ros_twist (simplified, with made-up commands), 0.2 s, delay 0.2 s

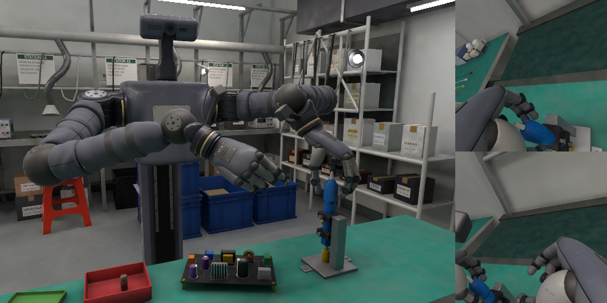R 622 84 220, 0 83 -56, 100 0 0, 16, tips 15 25 125, 15 69 125, 7 44 74, -10 40 66, -21 39 59. L 618 225 176, 1 -1 -100, -79 -61 0, 36, tips 15 -21 125, 23 -72 126, 7 -72 126, -10 -40 66, -21 -39 60. Base. Camera 1148 -252 381, -90 39 -18, 40 92 0

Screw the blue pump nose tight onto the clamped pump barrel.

right_twist: {linear: {x: 0.000, y: 0.000, z: 0.000}, angular: {x: 0.00, y: 0.00, z: 0.00}}
right_gripper: {position: 0.016}
right_thumb: {thumb_x: 0.000, thumb_y: 0.000, thumb_z: 0.000}
right_index: {index_x: 0.000, index_y: 0.000, index_z: 0.000}
right_middle: {middle_x: 0.000, middle_y: 0.000, middle_z: 0.000}
right_ring: {ring_x: 0.000, ring_y: 0.000, ring_z: 0.000}
right_little: {little_x: 0.000, little_y: 0.000, little_z: 0.000}
left_twist: {linear: {x: -0.004, y: -0.002, z: 0.000}, angular: {x: -0.01, y: -0.01, z: 1.47}}
left_gripper: {position: 0.009}
left_thumb: {thumb_x: 0.000, thumb_y: -0.006, thumb_z: 0.000}
left_index: {index_x: 0.000, index_y: 0.021, index_z: 0.000}
left_middle: {middle_x: 0.000, middle_y: 0.017, middle_z: 0.000}
left_ring: {ring_x: 0.000, ring_y: 0.000, ring_z: 0.000}
left_little: {little_x: 0.000, little_y: 0.000, little_z: 0.000}
cmd_vel: {linear: {x: 0.000, y: 0.000}, angular: {z: 0.00}}
